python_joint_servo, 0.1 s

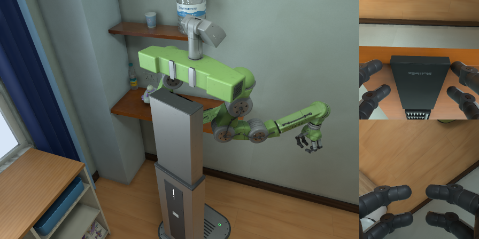R joints 44 -20 88 47 116 153 1, 370 -479 1085, 0 0 -100, 33 94 0, 15, tips 18 -16 130, 18 15 130, -18 15 130, -18 -15 131. L joints -44 -23 26 105 117 117 111, 386 41 940, 42 16 -89, -35 94 0, 85, tips 19 47 147, 18 -54 146, -18 -46 146, -18 46 146. Torso joints 843. Base. Camera -809 -676 2093, 58 54 -61, 66 -75 -4
right.servo_j([0.769, -0.355, 1.539, 0.819, 2.017, 2.668, 0.013])
right.gripper.move(0.015)
right.move_thumb(0.018, -0.016, 0.130)
right.move_index(0.018, 0.015, 0.130)
right.move_middle(-0.018, 0.015, 0.130)
right.move_ring(-0.018, -0.015, 0.131)
left.servo_j([-0.775, -0.409, 0.455, 1.828, 2.042, 2.033, 1.944])
left.gripper.move(0.085)
left.move_thumb(0.019, 0.047, 0.147)
left.move_index(0.018, -0.054, 0.146)
left.move_middle(-0.018, -0.046, 0.146)
left.move_ring(-0.018, 0.046, 0.146)
torso.move(0.843)
base.move(0.000, 0.000, 0.000)

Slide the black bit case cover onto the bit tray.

right.move_thumb(0.018, -0.015, 0.130)
right.move_ring(-0.018, -0.016, 0.131)
left.servo_j([-0.776, -0.406, 0.455, 1.823, 2.037, 2.036, 1.945])
left.move_thumb(0.019, 0.047, 0.146)
